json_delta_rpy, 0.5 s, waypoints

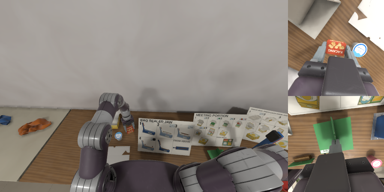R 215 -573 866, 30 3 -95, 8 -100 0, 1. L 432 134 882, -27 -12 -96, -44 90 1, 61. Base. Camera 24 -2 1670, 72 2 -69, 2 -100 0

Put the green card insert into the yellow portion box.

{"right": {"position": {"x": -3.3, "y": 100.0, "z": 64.3}, "rotation": {"roll": -0.4, "pitch": 9.9, "yaw": -0.7}, "grip": 0.00}, "left": {"position": {"x": -15.6, "y": 92.5, "z": 37.7}, "rotation": {"roll": 5.0, "pitch": -1.9, "yaw": 15.7}, "grip": 0.59}, "base": {"forward": 0.1, "left": -0.1, "turn_left": 0.0}}
